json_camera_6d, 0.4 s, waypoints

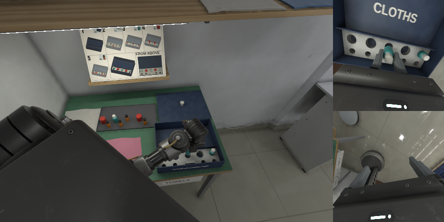R 621 324 277, 0 64 77, 79 47 -39, 110. L 112 192 787, -1 56 83, 100 -7 6, 29. Base. Head 38 50. Camera 830, 0 -64 -77
{"right": {"position": [0.621, 0.324, 0.277], "rotation": [0.615, -0.605, 0.506, 0.789, 0.471, -0.395], "gripper": 0.110}, "left": {"position": [0.112, 0.192, 0.787], "rotation": [-0.094, -0.825, 0.557, 0.995, -0.071, 0.063], "gripper": 0.029}, "base": [0.000, 0.000, 0.000], "head": [0.662, 0.873]}

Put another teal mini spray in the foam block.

{"right": {"position": [0.622, 0.324, 0.277], "rotation": [0.615, -0.605, 0.506, 0.789, 0.471, -0.395], "gripper": 0.110}, "left": {"position": [0.112, 0.209, 0.807], "rotation": [-0.094, -0.826, 0.556, 0.996, -0.072, 0.061], "gripper": 0.023}, "base": [0.000, 0.000, 0.000], "head": [0.662, 0.873]}
